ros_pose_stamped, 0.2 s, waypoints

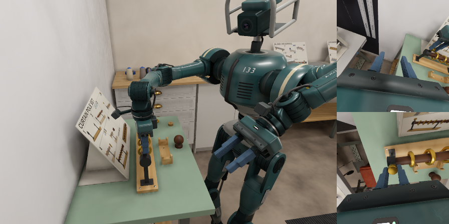R 547 24 180, -1 -1 -100, -26 -97 1, 25. L 442 298 271, 79 -18 -58, -21 -98 2, 46. Base. Camera 763 592 605, -43 -79 -43, -87 49 -1
right_pose: {position: {x: 0.5474, y: 0.0245, z: 0.1801}, orientation: {x: 0.991, y: -0.131, z: -0.003, w: 0.005}}
right_gripper: {position: 0.0245}
left_pose: {position: {x: 0.4416, y: 0.2978, z: 0.2711}, orientation: {x: 0.884, y: -0.088, z: 0.455, w: 0.058}}
left_gripper: {position: 0.0459}
base: {forward: 0.0000, left: 0.0000, turn_left: 0.000}

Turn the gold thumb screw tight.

right_pose: {position: {x: 0.5500, y: 0.0249, z: 0.1808}, orientation: {x: 0.931, y: -0.366, z: 0.003, w: 0.004}}
right_gripper: {position: 0.0187}
left_pose: {position: {x: 0.4423, y: 0.2984, z: 0.2707}, orientation: {x: 0.885, y: -0.082, z: 0.454, w: 0.062}}
base: {forward: 0.0000, left: -0.0001, turn_left: 0.000}
